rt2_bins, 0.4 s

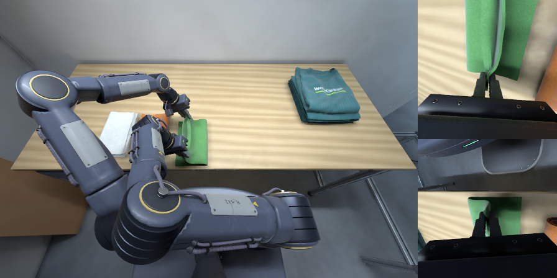R 312 99 878, 0 -42 -91, 0 91 -42, 7. L 516 105 877, 0 -40 -92, 0 92 -40, 7. Base. Head 0 60. Camera 39 2 1495, 50 0 -87, 0 -100 0

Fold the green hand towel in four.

0 127 151 103 115 128 128 242 127 150 103 116 129 128 239 128 128 128 128 128
